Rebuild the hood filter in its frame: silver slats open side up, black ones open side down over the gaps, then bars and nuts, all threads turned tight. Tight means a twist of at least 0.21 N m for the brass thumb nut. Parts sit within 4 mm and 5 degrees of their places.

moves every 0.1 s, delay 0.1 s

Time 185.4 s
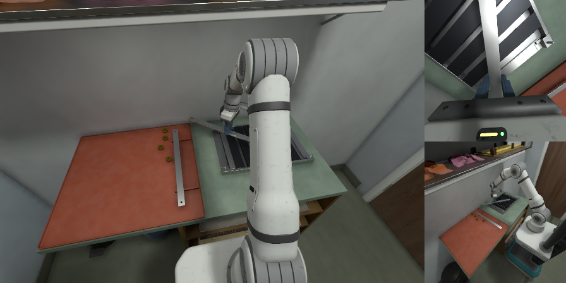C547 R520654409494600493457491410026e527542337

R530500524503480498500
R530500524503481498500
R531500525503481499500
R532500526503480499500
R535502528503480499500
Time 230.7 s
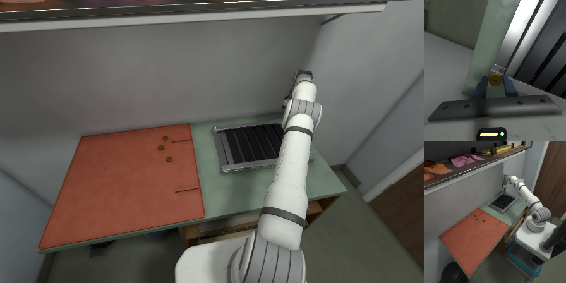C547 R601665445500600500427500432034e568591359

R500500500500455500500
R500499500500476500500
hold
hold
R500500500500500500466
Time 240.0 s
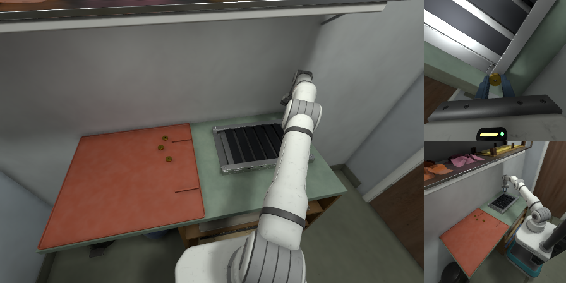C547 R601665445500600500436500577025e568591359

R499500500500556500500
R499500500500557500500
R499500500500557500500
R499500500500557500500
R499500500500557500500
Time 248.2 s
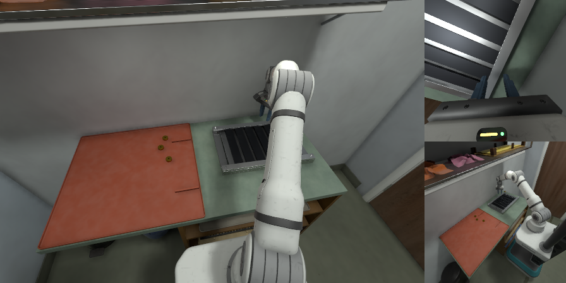C547 R565658438500600500438500579036e550565354

R441499489500484500500
R442500490500484501500
R442500489500483501500
R441500489500483500500
R441500489500482500500
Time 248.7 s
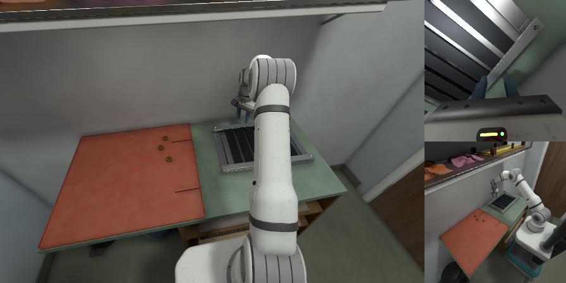C547 R535658433500600501419499558036e535556350

R441499490500482500500
R442500490499482501500
R442500490499483501500
R442500489500483500500
R441499489500483500503
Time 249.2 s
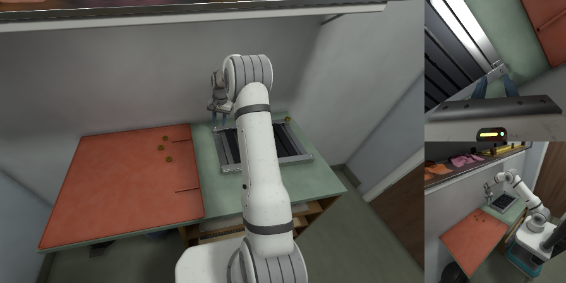C547 R503658427500600500404500528036e518554347

R441499489500483500500
R441500490500484501500
R442500490500485501500
R442501489500485500500
R442502489500486500500
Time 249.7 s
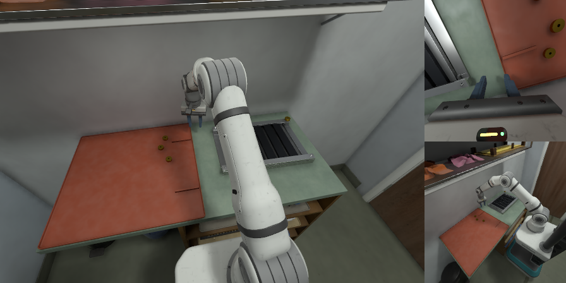C547 R476658422500600500400500503039e506555345

R442505489500487500500
R443506490500489501500
R450508491500491501500
R461508494500494501500
R475506496500497500500
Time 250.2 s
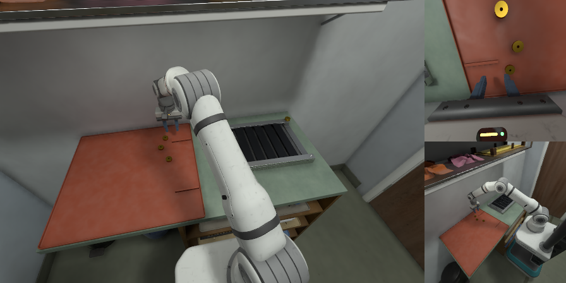C547 R449661417500600500401500483039e492561343

R485504497
R492502498
R496501499
R498500500
hold
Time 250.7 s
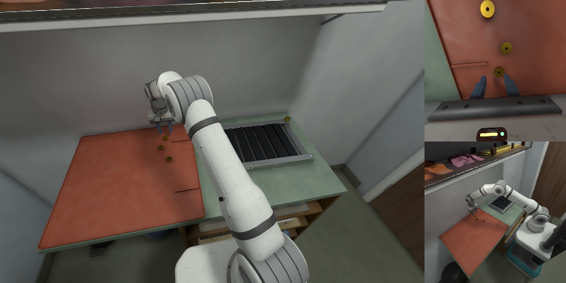C547 R443662416500600500402500482039e487565343

hold
hold
R497504499
R494509499
R493516498
R495521499
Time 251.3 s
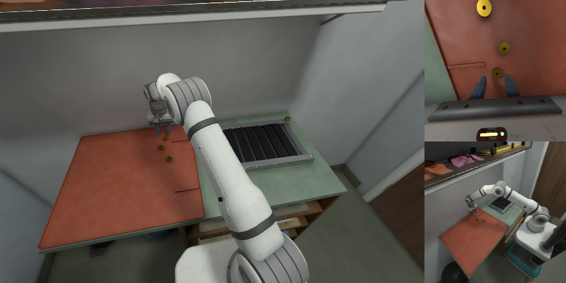C547 R441666416500600500402500482039e485567344

R498520499
R499516500
R500510500
R500507500
hold
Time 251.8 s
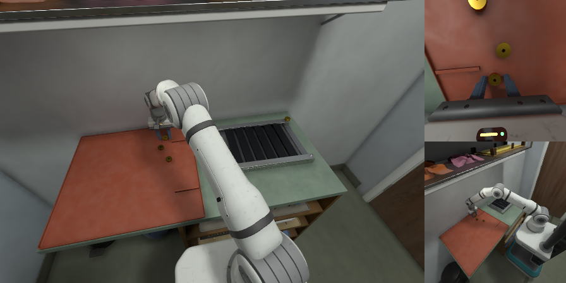C547 R440673415500600500402500482039e484571345

hold
hold
R501500500500499500461
hold
hold
hold
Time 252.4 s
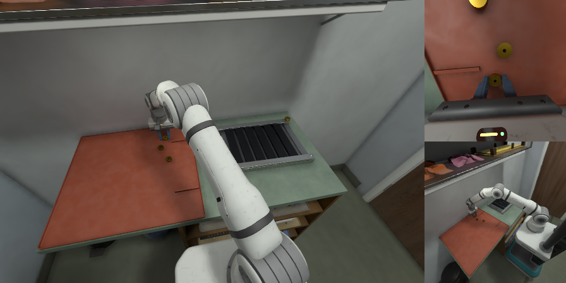C547 R440674416500600500402500481028e484571346

hold
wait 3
R500492499
R501482500
R510469502500497500500
R522463504500493500500
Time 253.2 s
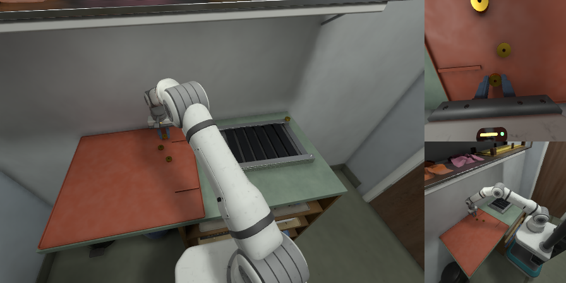C547 R441669416500600500402500481027e485569345

R538467507500488500500
R547477509500483500500
R551489510500480500500
R549495510500479500500
R547498509500480500500
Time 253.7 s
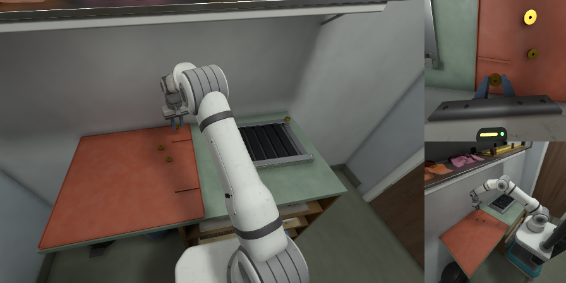C547 R461657420499600500410499456027e496558344

R546499509500480499500
R547500509500479499500
R549501509500479499500
R552502510500480500500
R552503510500482500500
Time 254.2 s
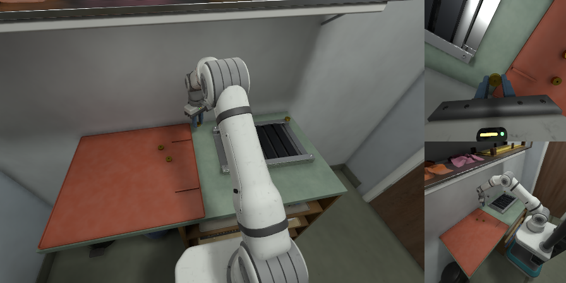C547 R485657424499600500432500427027e508555346

R543503508500487500500
R531502506500492499500
R519502503
R511501502
R506500501
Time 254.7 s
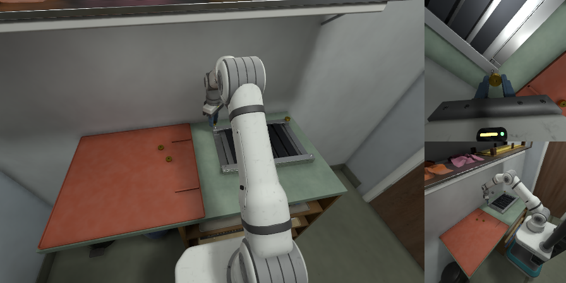C547 R502659428500600500445500417027e517555348

R503500501500498500500
R501500500500489500500
R500500500500478500500
R500499500500471500500
R500499500500471500500
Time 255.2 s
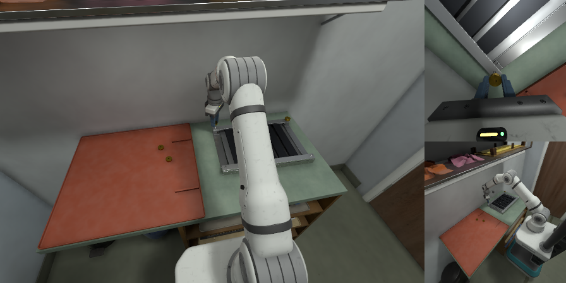C547 R503659428500600500462500407027e518555348

R500500500500477500500
R500500499500485500500
R500500499500492500500
R500499500
hold
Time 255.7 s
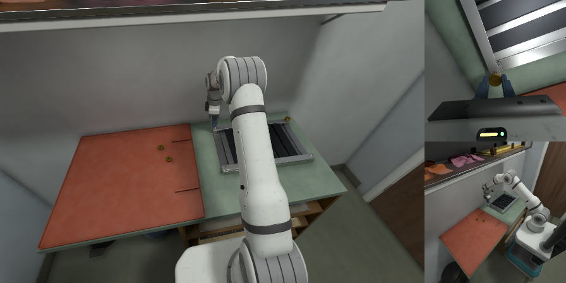C547 R503659428500600500492500400027e518555348

hold
hold
R502503500
R503506500
R502509500
R501508501
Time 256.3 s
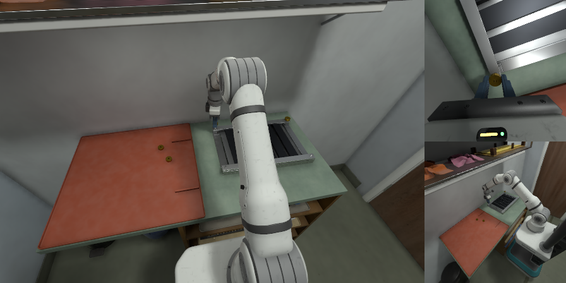C547 R504661428500600500491500400027e518556349

R500507500
R500506500
R500505500
R500505500
hold
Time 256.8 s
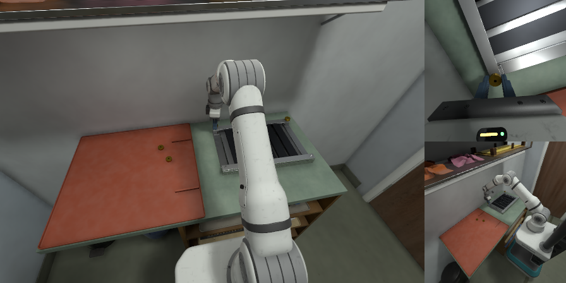C547 R504664428500600500491500400027e518557350

hold
R500500500500522500500
R500500500500544500500
R500500500500555500500
R500500500500556500500
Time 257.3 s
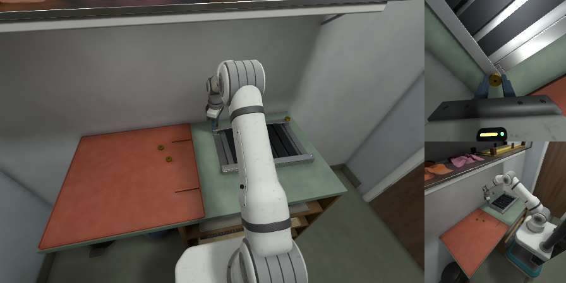C547 R504665428500600500455500411027e518558350

R500500500500556500500
R500500500501556500500
R500500500501556500500
R500500500500557500500
R500500499500557500500
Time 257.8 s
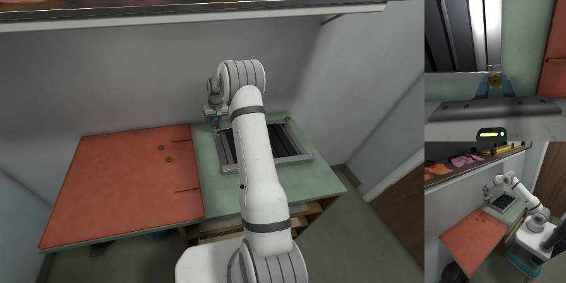C547 R504665428500600500401500486027e518558350

R500500499500556500500
R500500499500556500500
R500500499500556500500
R500500499500556500500
R500500499500556500500
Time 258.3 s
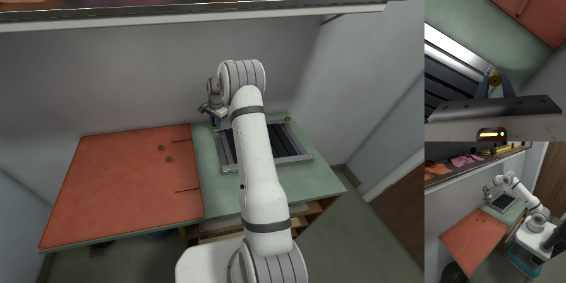C547 R504665428500600500441500580027e518558350

R499500499500557500500
R499500499500557500500
R499500500500556500500
R499500500500556500500
R499500500500556500500
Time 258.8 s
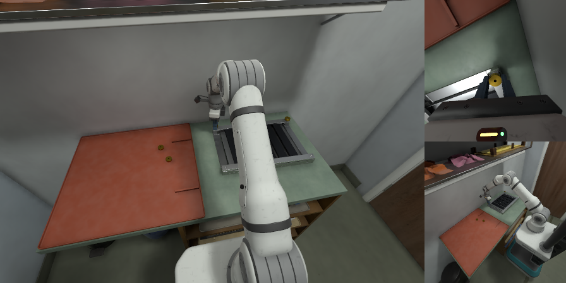C547 R504665428500600500524500597027e518558350

R499500500500556500500
R499500500500556500500
R499500500500553500500
R499500500500535500500
R499500500500515500500
